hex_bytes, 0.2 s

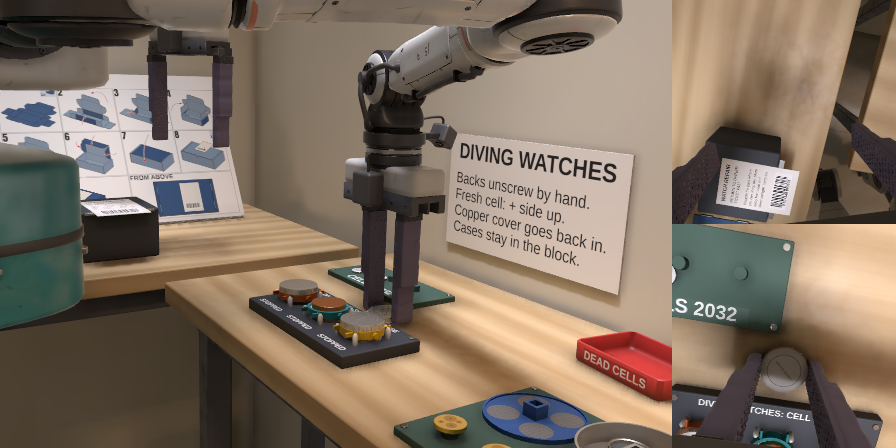R 68 261 805, 1 100 0, 55 0 -84, 44. L -218 97 1093, 0 100 0, 78 0 -62, 128. Base. Camera 277, 1 20 98, 100 -3 0

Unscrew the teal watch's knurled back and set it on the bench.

8018008188017FC8108A2800800800800800800000800800800
